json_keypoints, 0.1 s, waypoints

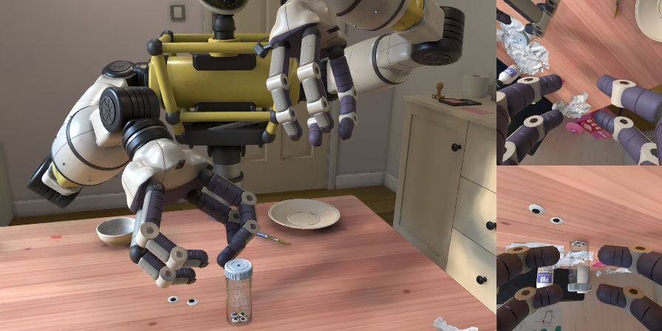R 1012 -2 65, 62 48 -62, -62 79 0, 47, tips 29 -36 211, 29 36 210, -29 36 210, -29 -36 210. L 867 177 254, 49 8 -87, -71 60 -35, 49, tips 29 38 235, 29 -37 234, -29 -37 234, -29 37 235. Camera 1633 24 440, -95 3 -32, 4 100 0
{"right": {"points": [937.5, -60.2, 139.9, 1032.3, -28.9, 65.3, 990.9, 24.1, 65.2], "thumb": [29.5, -36.4, 210.8], "index": [29.5, 36.4, 210.2], "middle": [-29.5, 36.4, 210.3], "ring": [-29.5, -36.4, 210.4]}, "left": {"points": [807.3, 167.1, 357.8, 842.0, 197.5, 241.8, 891.3, 155.7, 266.2], "thumb": [29.5, 37.5, 234.5], "index": [29.5, -37.2, 234.4], "middle": [-29.5, -37.2, 234.4], "ring": [-29.5, 36.7, 234.6]}}

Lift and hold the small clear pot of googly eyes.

{"right": {"points": [957.2, -44.7, 122.3, 1053.3, -14.3, 48.7, 1011.3, 39.9, 48.1], "thumb": [29.5, -36.5, 210.8], "index": [29.5, 37.0, 210.5], "middle": [-29.5, 36.5, 210.3], "ring": [-29.5, -36.7, 210.4]}, "left": {"points": [807.5, 167.6, 358.0, 842.2, 198.0, 241.9, 891.7, 156.0, 266.4], "thumb": [29.5, 37.6, 235.0], "index": [29.5, -37.2, 234.6], "middle": [-29.5, -37.2, 234.6], "ring": [-29.5, 37.1, 234.8]}}
